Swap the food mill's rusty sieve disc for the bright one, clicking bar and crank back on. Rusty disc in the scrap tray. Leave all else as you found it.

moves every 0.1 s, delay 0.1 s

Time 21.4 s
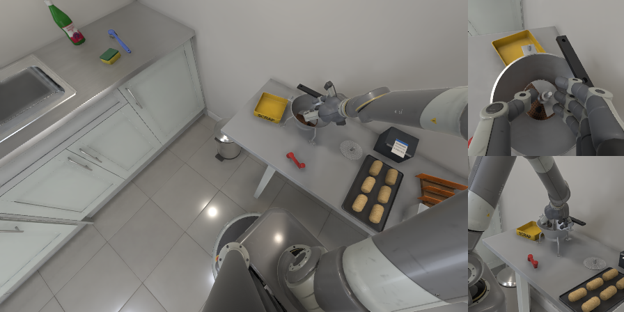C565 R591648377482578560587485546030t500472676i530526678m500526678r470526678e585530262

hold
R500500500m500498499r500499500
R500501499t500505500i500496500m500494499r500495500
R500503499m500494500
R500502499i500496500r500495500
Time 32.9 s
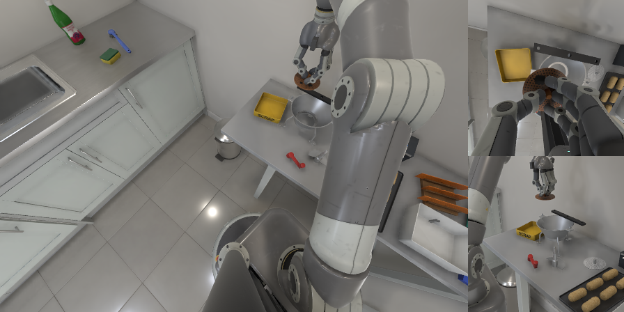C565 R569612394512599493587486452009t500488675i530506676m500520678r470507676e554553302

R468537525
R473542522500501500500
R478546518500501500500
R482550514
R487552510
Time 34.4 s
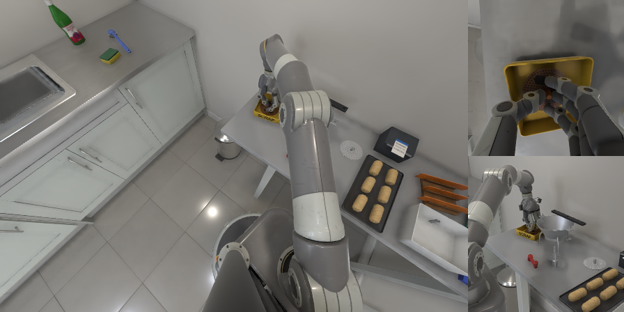C565 R550673409514599492585484450009t500488675i530506676m500520678r470507676e546582318

hold
Rt500502499m500496499
Rt500501500m500499500
Rt500498500i500502500m500501500r500502500
Rt500497500i500503500m500503500r500503500
Rt500496500i500505500m500504500r500505500
Rt500492500i500511501m500507500r500511501
Rt500492500i500511501m500504499r500511501
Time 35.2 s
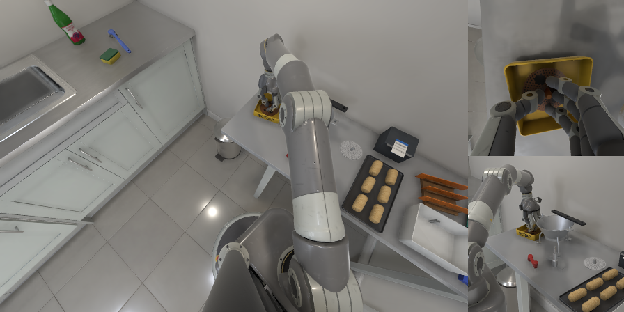C565 R550673409513599492585484450017t500484675i530510676m500524678r470510676e546582318

Rt500493500i500509501m500500499
R500499500t500493501i500506501m500498500r500506501
R500493500t500488501i500509501m500502501r500508501
R500484500m500502501r500507501
R500469500500501500500t500495500m500501500e503491497
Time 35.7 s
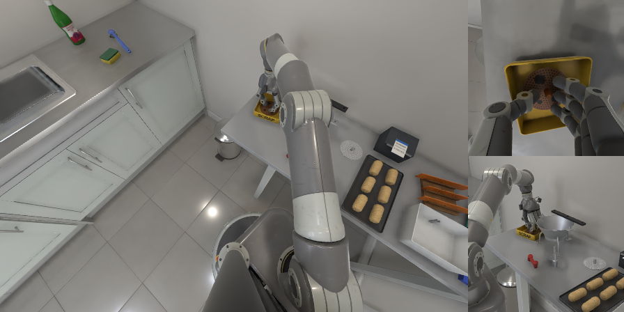C565 R550671409513599492585484450031t500472676i530524678m500527678r470524678e546580317

R501457499500502500500
R503450498500502500500t500501500
R504448496500502500500t500501500r500501500
R513450491500503500500
R524456484500503500500
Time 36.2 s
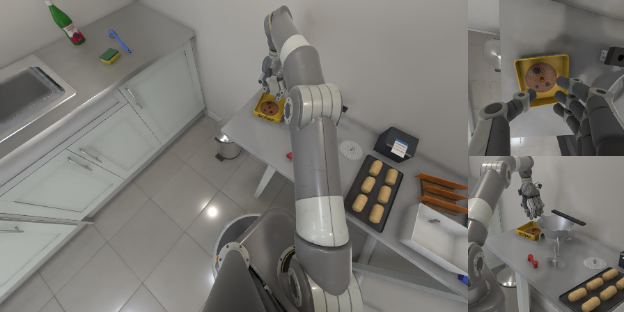C565 R551646407513599492583485447034t500470676i530528678m500527678r470527678e548571313

R533465478500503501500
R538473474500503501500
R542480471499503500500
R544485469499504500500
R545491469500504500500
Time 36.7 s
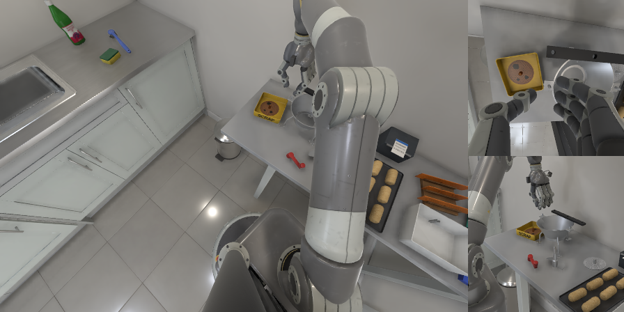C565 R571630394512599492580486442034t500470676i530528678m500527678r470527678e557551300

R546495469500503500500
R545498469500503501500
R545500470500504500500
R545503470500504500500
R545506470499503500500
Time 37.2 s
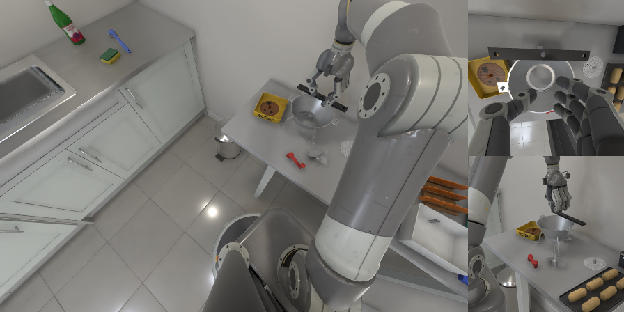C565 R597628377511599492576487436034t500470676i530528678m500527678r470527678e565540288

R545509469499504500500e518492485
R544511470500504500500
R544513470500503500500
R543517471500503500500
R542521472500503500500
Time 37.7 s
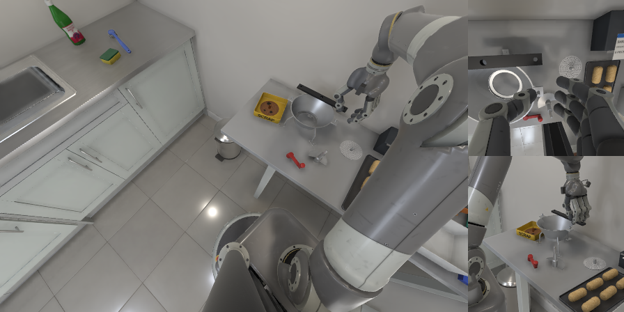C565 R622634361509599491571487431034t500470676i530528678m500527678r470527678e575537281

R540525473500503500500
R536531475500503500500
R531537479500503500500
R521542485
R511543492501501500500
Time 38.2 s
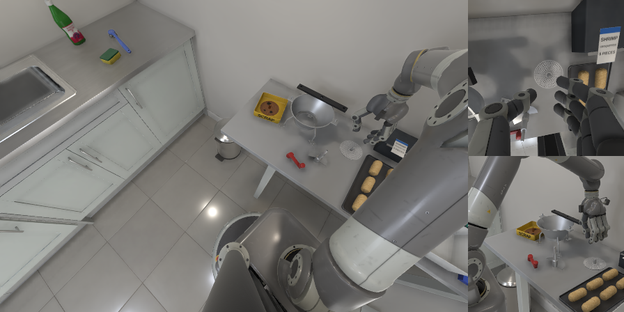C565 R641652347508599490567488427034t500470676i530528678m500527678r470527678e584541283

R504534497
R501523499
R500511500
hold
hold
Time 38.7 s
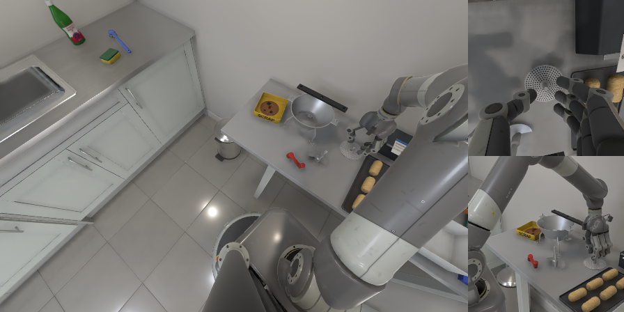C565 R643666346508599491567488427034t500470676i530528678m500527678r470527678e586545286

hold
R500500500
R500502500t500505500i500495500m500495500r500495500
R500506499
R501512499t500505500i500495500m500495500r500495500
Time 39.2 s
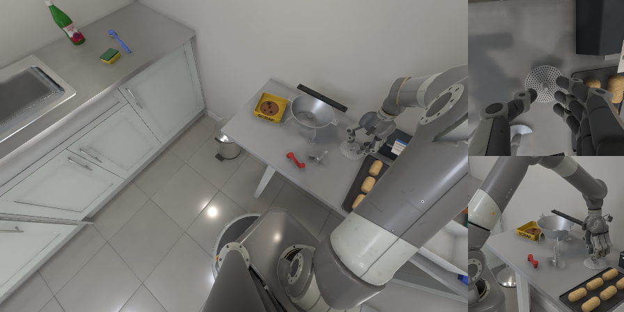C565 R643666346508599491567488427030t500472676i530526678m500525678r470525678e586545286

R501517499t500505500i500495500m500495500r500494500
R500517500t500505500i500495500m500495500r500495500
R500512500t500505500i500495500m500495500r500494500
R500507500t500505500i500495500m500495500r500494500
Rt500505500i500495500m500500499r500494500
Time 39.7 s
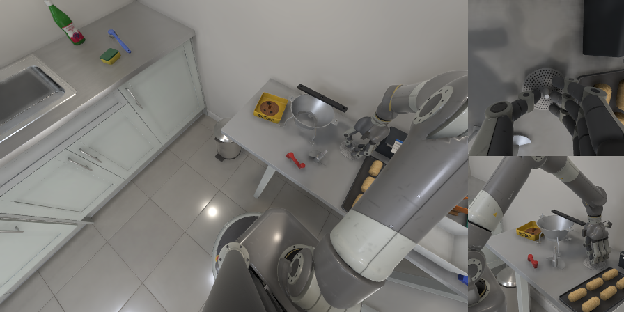C565 R644674346508599491567488427014t500480676i530517678m500517678r470516678e588548288

Rt500505500i500495500m500501500r500494500
R500500499t500505500i500494500r500494500
Rt500499500i500494500r500494500
Ri500494500
R500500500t500503499i500499499m500498499r500499499
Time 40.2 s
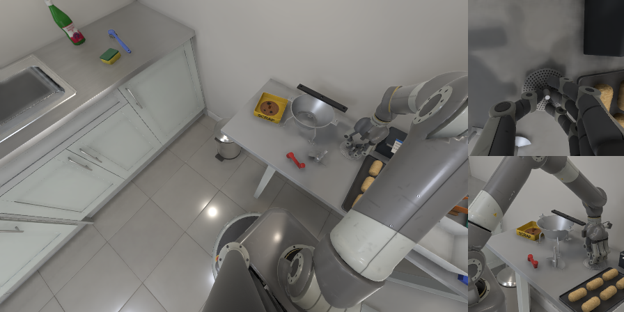C565 R644674346508599491567488427013t500482676i530509678m500519678r470508679e588548288

Rt500507498i500499499m500496499r500499499
Rt500510496i500498498m500495498r500497498
Rt500509497m500494499
Rm500494498
Rt500506498m500493498
Rt500506498
R500496500m500492497
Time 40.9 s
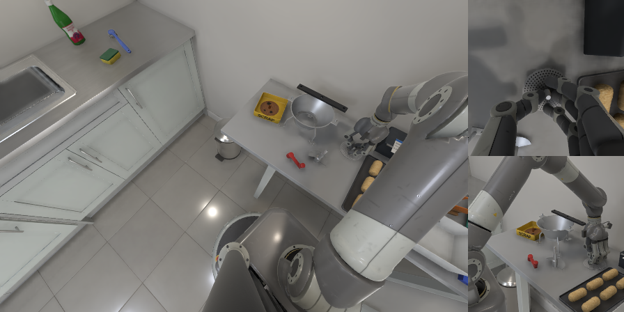C565 R643674346508599491567488427009t500487675i530507676m500519679r470505676e588548288

R500490500
R499480500
R498468501500498500500
R495458503499496500500
R490452506499496500500
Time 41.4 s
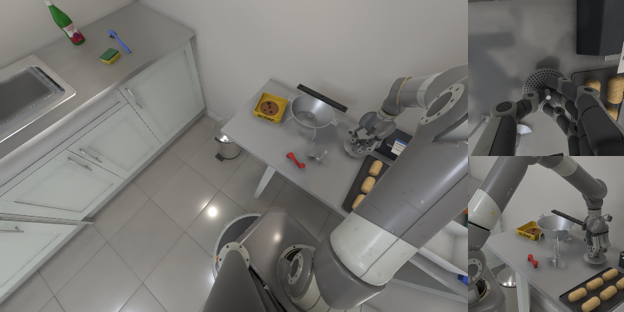C565 R642660346509599491569488429009t500487675i530507676m500519678r470505676e585543284

R485452510500495499500
R480454513500494499500
R475458515499494500500
R470462519499495500500
R466468521499495500500
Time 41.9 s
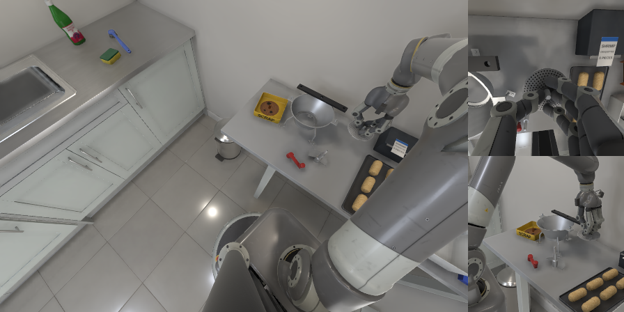C565 R630636354510599492576487436009t500487675i530507676m500519678r470505676e576536279

R462474523499494500500
R459481525499494500500
R457488526499494499500
R457497527499494499500
R458508527500495500500e492508514
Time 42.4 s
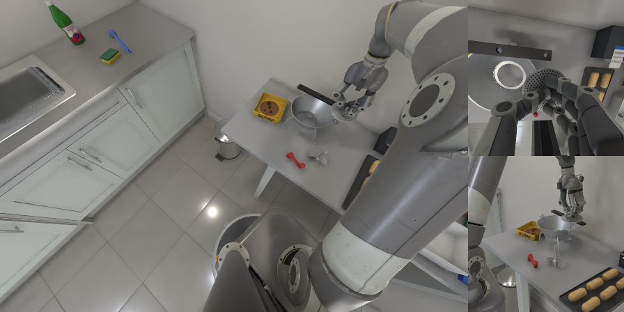C565 R610627366513599492582485445009t500487675i530507676m500519678r470505676e569535281

R461519524500495500500
R466529521500495500500
R472536516500495500500
R482540511500496500500
R491536506
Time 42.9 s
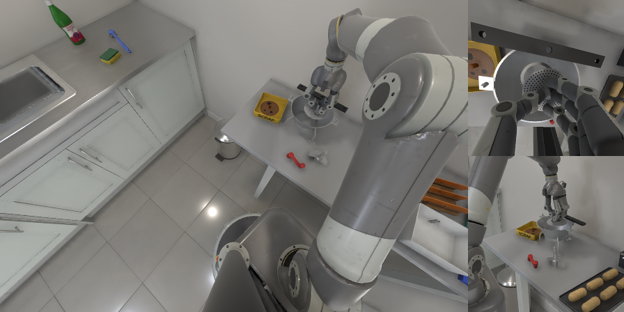C565 R591644378514599492587484454009t500487675i530507676m500519678r470505676e564543292

R496526502
R499515500
hold
hold
R500499500
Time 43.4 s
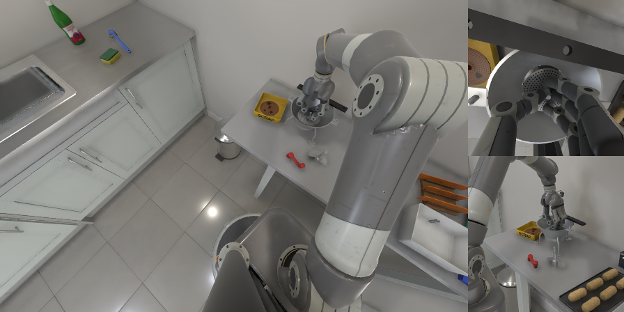C565 R589652379514599493587484454009t500487675i530507676m500519678r470505676e564545294

hold
R500502500
R500506500500499501500t500505498i500499500m500491497r500499500
R500511500500500502500
R501513500
R500512500
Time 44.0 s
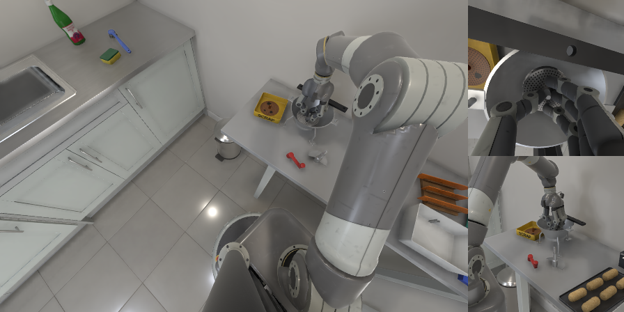C565 R589656379512599493587486454009t500487675i530506676m500519678r470504676e565547295

R499509500
R500506500
hold
hold
hold
